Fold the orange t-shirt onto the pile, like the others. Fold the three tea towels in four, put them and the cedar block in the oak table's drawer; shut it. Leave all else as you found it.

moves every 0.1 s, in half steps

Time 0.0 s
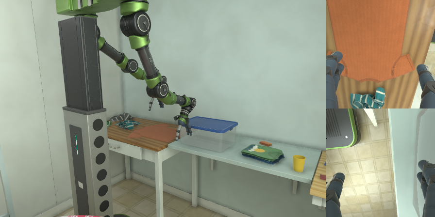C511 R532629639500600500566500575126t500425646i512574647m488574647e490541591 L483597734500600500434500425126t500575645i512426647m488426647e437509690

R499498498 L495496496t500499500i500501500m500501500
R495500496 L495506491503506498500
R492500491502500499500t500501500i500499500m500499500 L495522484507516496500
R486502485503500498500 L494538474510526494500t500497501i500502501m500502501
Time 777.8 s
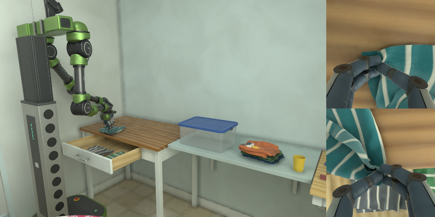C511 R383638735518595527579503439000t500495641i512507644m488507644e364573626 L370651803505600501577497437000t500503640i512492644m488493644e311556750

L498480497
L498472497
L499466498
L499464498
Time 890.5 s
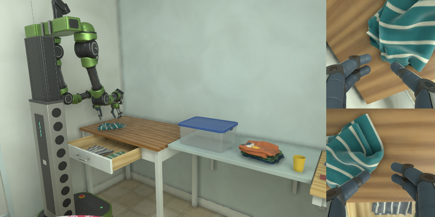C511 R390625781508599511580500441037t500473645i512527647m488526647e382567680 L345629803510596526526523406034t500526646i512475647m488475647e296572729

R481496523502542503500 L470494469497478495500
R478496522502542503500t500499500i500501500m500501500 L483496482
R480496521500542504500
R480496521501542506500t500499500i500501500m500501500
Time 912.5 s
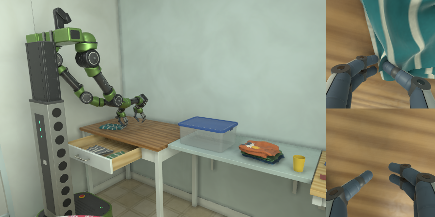C511 R444636784513596527592499460028t500477645i512522647m488522647e405572691 L403650799516598514414507550008t500512644i512487646m488487646e335572741

L494498501m500502501
L496498500t500501503i500501502m500501502
L496498500t500497501i500504501m500504501
Lt500496500i500505500m500505500
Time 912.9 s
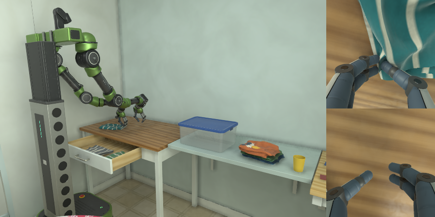C511 R444636784513596527592499460028t500477645i512522647m488522647e405572691 L402650799516598514414507550001t500509646i512491647m488491647e335572741

Lt500495500i500506500m500506500
L496496498t500494499i500506499m500507499
L496492498t500498499i500507499m500507499
L495486496t500489495i500509496m500510496
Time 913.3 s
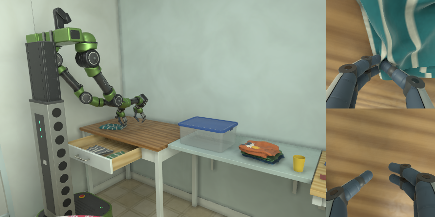C511 R444636784513596527592499460028t500477645i512522647m488522647e405572691 L401650799516598514414507550000t500509647i512494648m488493648e334573741

L497480495t500479489i500516492m500517492
L496472493t500470482i500522487m500523487
L494466494
L493464492
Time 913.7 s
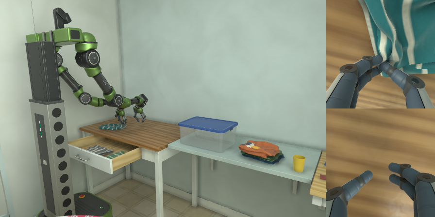C511 R444636784513596527592499460028t500477645i512522647m488522647e405572691 L401646798516598515414507550000t500507646i512496647m488495648e333574740

L495472496i500521488
hold
L497492499
hold
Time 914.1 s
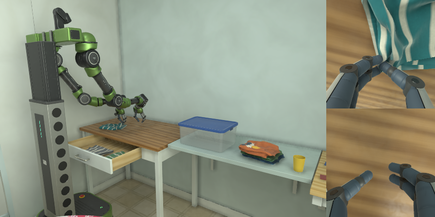C511 R444636784513596527592499460028t500477645i512522647m488522647e405572691 L401642798516598515414507550000t500507646i512496647m488495647e332575739

hold
hold
L494492494501490495500
L489488493503478489500
L484484489504470484500
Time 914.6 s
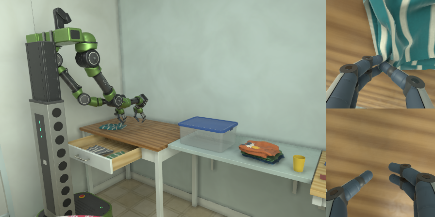C511 R444636784513596527592499460028t500477645i512522647m488522647e405572691 L400642798518597516412509547000t500507646i512496647m488495647e330575739

L483482487504468484500
L483482487504468484500
L483482487504468484500
L482484485504468484500
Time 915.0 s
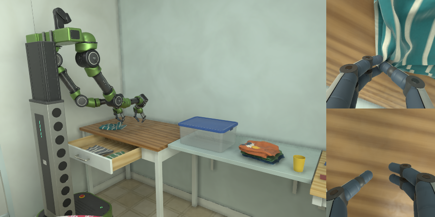C511 R444636784513596527592499460028t500477645i512522647m488522647e405572691 L398639796524595522406516530000t500506646i512496647m488495647e325578736

L482484485503468482500
L481486484501468483500
L481488484501466483500
L478490483502466485500
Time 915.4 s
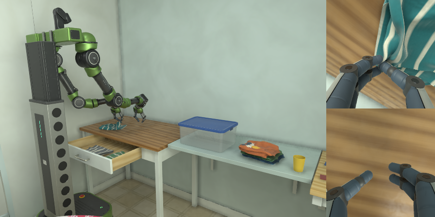C511 R444636784513596527592499460028t500477645i512522647m488522647e405572691 L395637794528592528404525513000t500506646i512496647m488496647e321581733

L480490482504466484500
L480490482500466481500
L480490482495466480500
L477492481492464479500
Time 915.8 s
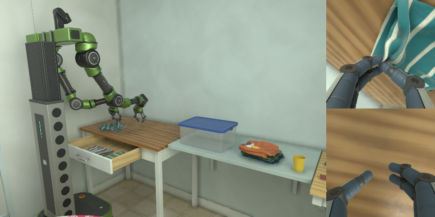C511 R444636784513596527592499460028t500477645i512522647m488522647e405572691 L392635791531589535407535494000t500506646i512496647m488496647e315583730

L477492481489464478500
L473492479489462478500
R497498499 L475492478489462478500
R490498503 L474492476491462477500
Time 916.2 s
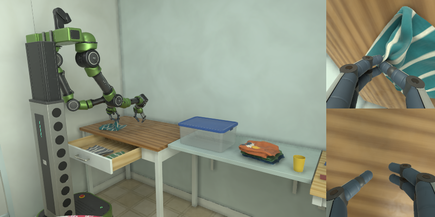C511 R444636784513596527592499460028t500477645i512522647m488522647e405572691 L388634788534587537415545473000t500506646i512496647m488496647e310585728

R484498508 L474492476491464477500
R478500511 L474494476491464477500
R475500513i500499500m500499500 L474496476489464478500
R472502512 L475496478489462478500
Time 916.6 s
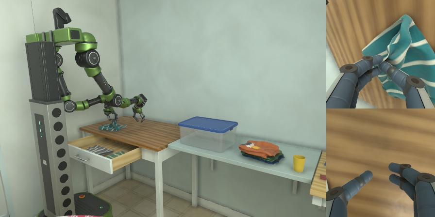C511 R442637786513596527592499460028t500477645i512522647m488522647e404572692 L384633784537584540429553454000t500506646i512496647m488496647e303587725

R470502513 L477496477489462478500
R470502513 L477496477491462477500
R472502515 L478498476491464477500
R470502516501500502500 L478498476487466482500
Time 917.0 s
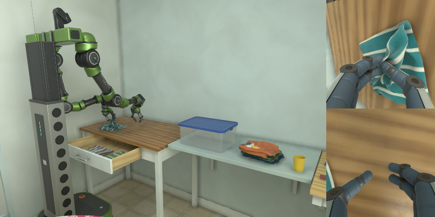C511 R437637788513596526592499460027t500477645i512522647m488521647e402572693 L381632781538582543448558437000t500506646i512496647m488496647e296588721

R470502516m500499500 L481498476486466488500
R468502517t500501500 L482498478483466491500
R468504517 L482500478481466492500
R467504520 L482498478480468493500
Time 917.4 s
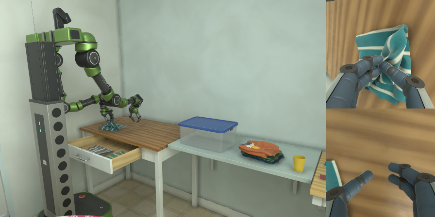C511 R432638792512596527592500460026t500478645i512522647m488521647e401572694 L378632777535583543465554424000t500506645i512496647m488496647e293588719

R466504518t500499500 L483498480480468493500
R465504519t500500501i500499500 L483498480480468493500
R465504519499502498500 L483500480481468492500
R463506520t500501500 L482500478481466492500
